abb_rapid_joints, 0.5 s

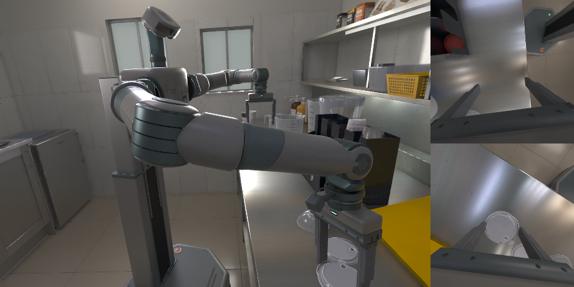R joints 88 52 -103 83 -94 75 -5, 670 -440 61, 5 -6 -100, -59 80 -8, 93. L joints 104 80 -99 131 -85 92 -26, 417 420 197, 0 0 -100, -97 -24 0, 128. Torso joints 755. Base. Camera 543 -890 494, -28 91 -30, 96 27 -6
T_ROB_R: MoveAbsJ [88.5,52.4,-103.3,82.7,-93.9,74.9,-4.9], vmax, fine, tool0;
T_ROB_R: g_MoveTo 92.9;
T_ROB_L: MoveAbsJ [104.4,80.2,-99.2,130.5,-85.1,92.4,-25.7], vmax, fine, tool0;
T_ROB_L: g_MoveTo 127.9;
Set_torso [755.0];
Set_base [0.0,0.0,0.0];

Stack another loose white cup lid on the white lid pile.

T_ROB_R: MoveAbsJ [92.1,44.4,-102.4,94.7,-94.8,78.9,-2.6], vmax, fine, tool0;
T_ROB_R: g_MoveTo 91.0;
T_ROB_L: MoveAbsJ [104.1,80.3,-99.4,130.6,-85.5,92.0,-25.7], vmax, fine, tool0;
Set_torso [758.5];
